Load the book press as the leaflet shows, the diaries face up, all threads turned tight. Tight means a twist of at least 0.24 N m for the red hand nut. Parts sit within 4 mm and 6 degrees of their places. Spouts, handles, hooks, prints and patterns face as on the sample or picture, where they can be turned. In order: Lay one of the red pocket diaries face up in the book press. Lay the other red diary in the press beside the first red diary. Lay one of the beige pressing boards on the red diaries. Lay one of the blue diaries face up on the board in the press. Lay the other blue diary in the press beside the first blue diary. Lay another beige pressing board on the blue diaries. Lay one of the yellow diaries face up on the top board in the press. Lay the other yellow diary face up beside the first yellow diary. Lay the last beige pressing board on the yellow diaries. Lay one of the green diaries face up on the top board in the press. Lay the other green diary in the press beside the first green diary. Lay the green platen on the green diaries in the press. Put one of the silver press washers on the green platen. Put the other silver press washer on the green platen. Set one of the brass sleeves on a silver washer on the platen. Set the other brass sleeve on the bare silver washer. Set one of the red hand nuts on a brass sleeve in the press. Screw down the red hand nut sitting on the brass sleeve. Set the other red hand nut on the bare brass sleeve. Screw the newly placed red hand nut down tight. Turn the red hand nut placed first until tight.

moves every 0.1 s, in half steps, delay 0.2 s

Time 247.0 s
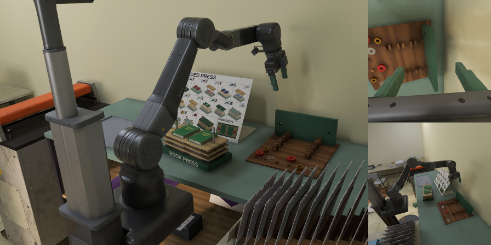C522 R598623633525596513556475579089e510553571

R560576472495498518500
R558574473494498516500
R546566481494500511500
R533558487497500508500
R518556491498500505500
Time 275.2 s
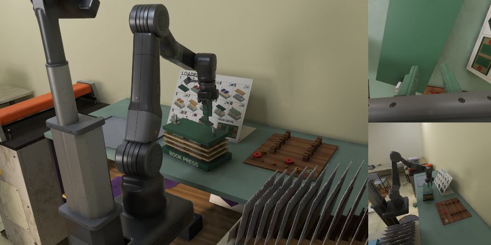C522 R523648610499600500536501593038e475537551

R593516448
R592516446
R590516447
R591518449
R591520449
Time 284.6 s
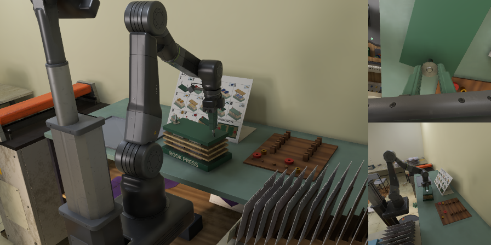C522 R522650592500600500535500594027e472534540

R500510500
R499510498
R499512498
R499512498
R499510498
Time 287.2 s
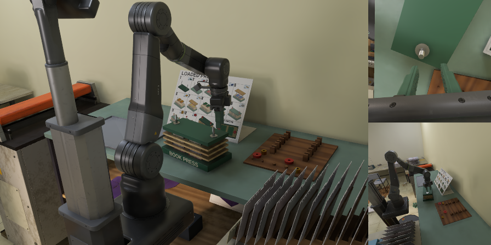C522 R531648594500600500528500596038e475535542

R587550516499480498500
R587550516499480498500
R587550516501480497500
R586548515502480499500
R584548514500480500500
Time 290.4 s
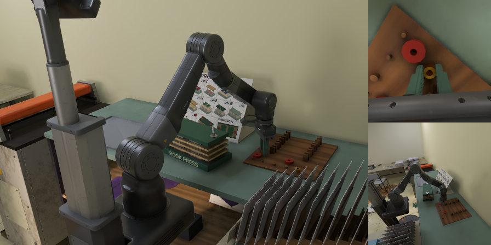C522 R575687603500600500484500599020e516565570

hold
R497486499
R497468499
R491448504
R478434510
R452434525
R427446538
R414456547
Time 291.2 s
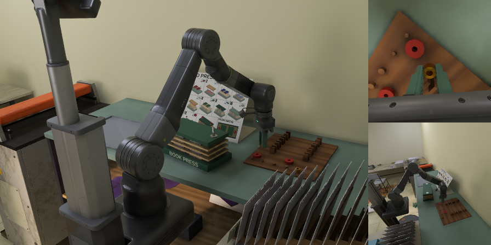C522 R573677604500600500484500599020e511559568

R410462544
R409464542
R407464542
R406462540
R404464536
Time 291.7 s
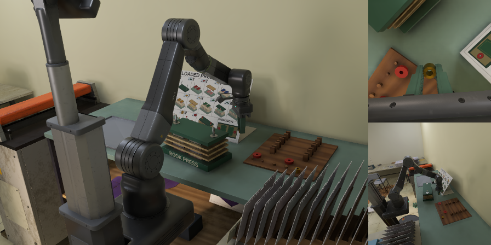C522 R550665616500600499484501599020e494550567

R404466532
R404466530
R403464528
R401466524
R401468520
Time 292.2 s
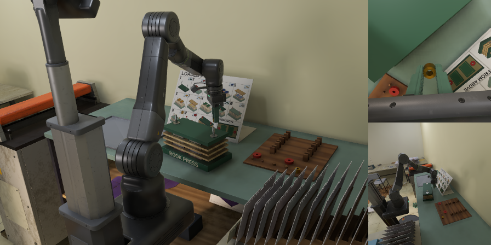C522 R521655627501600500484501599020e476543564

R402468517
R408472510
R420476504
R441482501
R462488500
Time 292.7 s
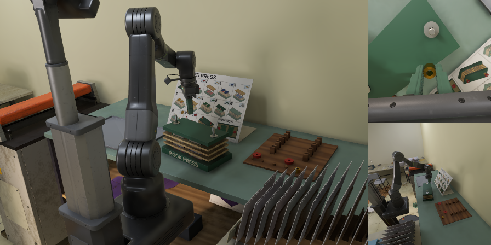C522 R495647632501600499484501599020e464539559

R481494498
hold
hold
hold
hold
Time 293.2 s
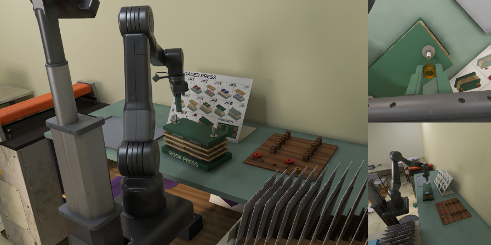C522 R487644632500600500484500599020e462538557

hold
hold
R501498497
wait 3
R498500496
R496502497
R494504496
R491506495
R491506495
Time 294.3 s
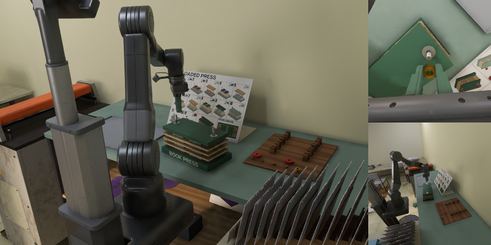C522 R487645632500600500484500599020e462538557

R492504497
R490504498
R490506498
R494506496
R496506495
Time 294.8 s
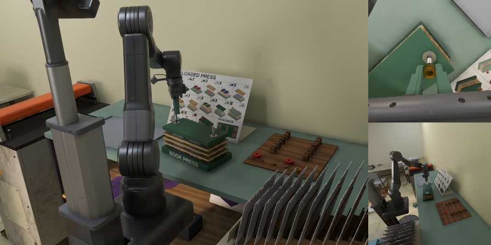C522 R484647632500600500484500599020e461538558

R498508496
R499510498
R501510497
R501510497
R501510497
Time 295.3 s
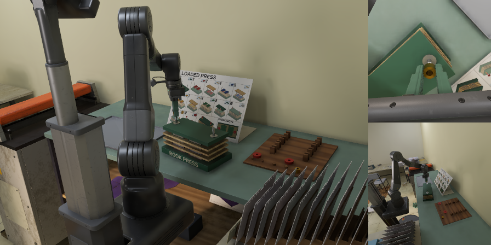C522 R484650632500600500484500599020e461539559

R499508498
R499508498
R499508498
R501508497
R501510497
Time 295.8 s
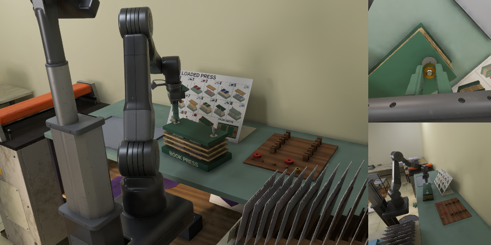C522 R484653632500600500484500599020e461540560

R501510497
R501510497
R499508498
R499508498
R501508497
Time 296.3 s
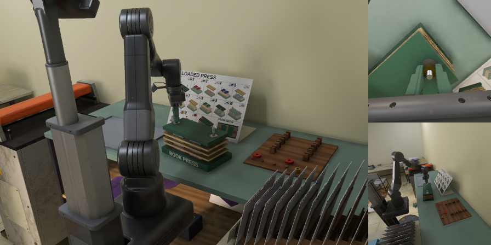C522 R484655632500600500484500599020e461540562

R501508497500500500510
hold
R499500498
hold
hold
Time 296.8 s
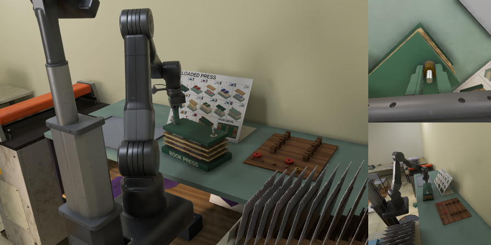C522 R484657632500600499484501599027e461541563

hold
R501486497
R501468497
R502446495
R509434491
R541450474
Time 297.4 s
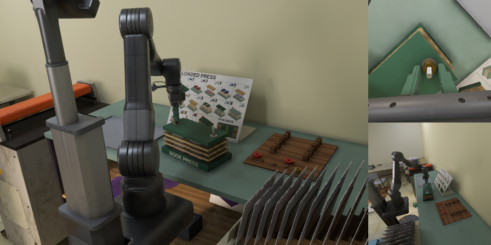C522 R484651632500600499484501599030e461539559

R572478455500500500503
R589498445
R593508443
R590512442
R590512442
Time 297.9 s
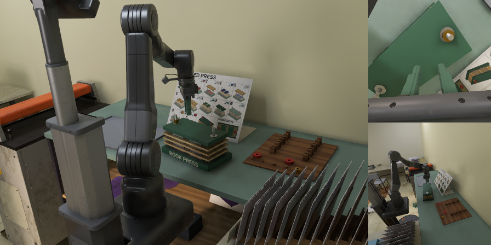C522 R503645620500600500484500599030e467536551

R591512444
R591514444
R591516444
R591516444
R589516445
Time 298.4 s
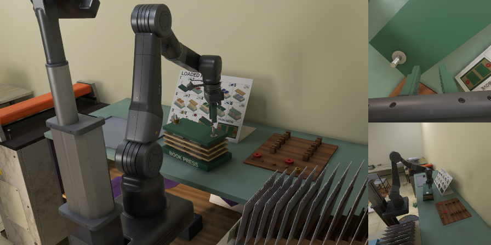C522 R525649607500600500484500599033e475537550

R589518445
R589518445
R589520445
R589522445
R586524444
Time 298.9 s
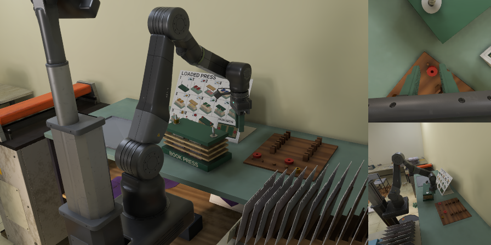C522 R553655590500600500484500599033e491541550

R586526444
R585528447
R585530447
R584532447
R584536447
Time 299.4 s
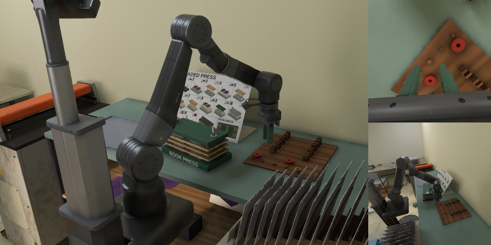C522 R578663575500600500484500599033e508549549

R580540449
R566546458
R549550468
R529544482
R510532493
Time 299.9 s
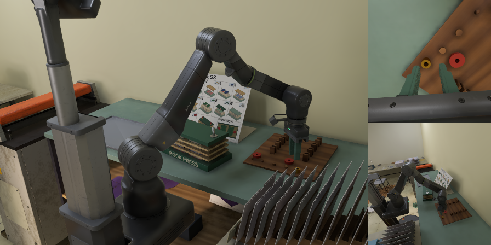C522 R597674564499600500484500599033e523558548

R499516498
hold
hold
hold
hold
R496498502
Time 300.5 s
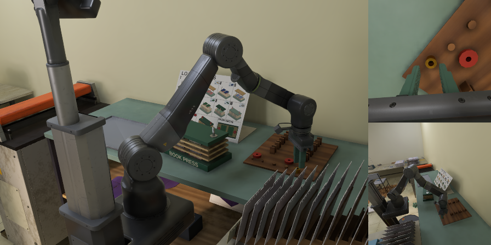C522 R599680562500600500484500599033e528563548

R495496503
hold
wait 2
R496508500
R494516501
R494522501
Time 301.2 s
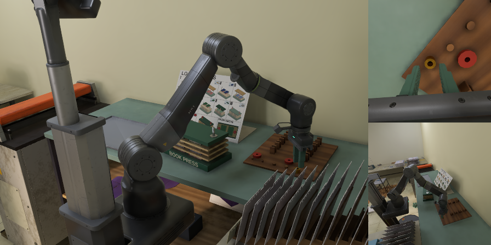C522 R599680562500600500484500599033e528563548

R496524500
R497522499
R497518499
hold
R497502499
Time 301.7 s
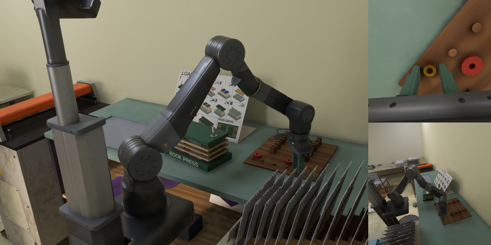C522 R598686563500600500484500599033e530565549

R497498499500500500467
hold
R498498501
hold
hold
hold
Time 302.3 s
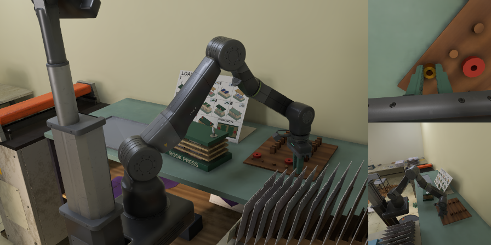C522 R598687563500600500484500599020e531566550

R497486499
R496470500
R488448503
R477432508
R451434518
R428444530
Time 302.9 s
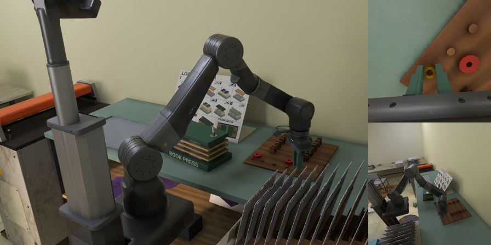C522 R597679563500600500485500599020e525560548

R412452535
R407456537
R407460537
R407462537
R408460539
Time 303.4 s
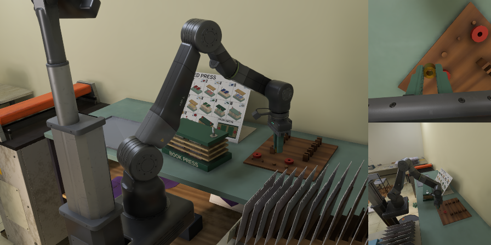C522 R579666571500600500484501599020e510549548

R408460539
R407460537
R409460536
R409460536
R409462536
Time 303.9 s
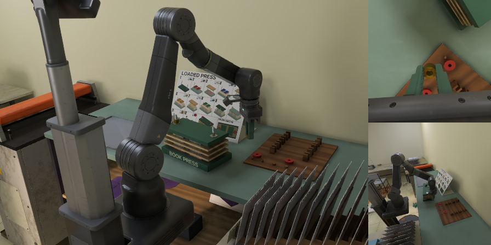C522 R553656582500600499484501599020e490539546

R416466533
R429470527
R448476520
R467484513
R484492508
